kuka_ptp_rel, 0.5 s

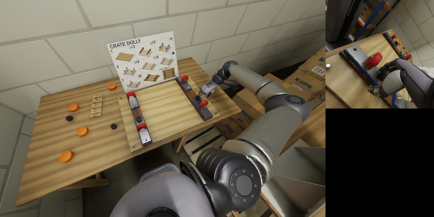R joints 115 82 50 75 -46 -85 -106, 394 -414 71, 0 0 -100, 0 100 0, 22, tips 12 13 104, 15 59 105, 5 37 62, -9 34 55. Torso joints 733. Base. Head -23 57. Camera 113 -30 593, 50 -21 -84, -39 -92 0

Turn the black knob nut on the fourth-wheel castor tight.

PTP_REL {A1 -3.34, A2 -7.18, A3 -0.53, A4 -6.30, A5 5.35, A6 1.46, A7 -2.09}
GRIP(27.2)
SET_index({index_x -0.8, index_y 4.4, index_z -0.1})
SET_base({forward 0.1, left 0.2, turn_left 0.05})
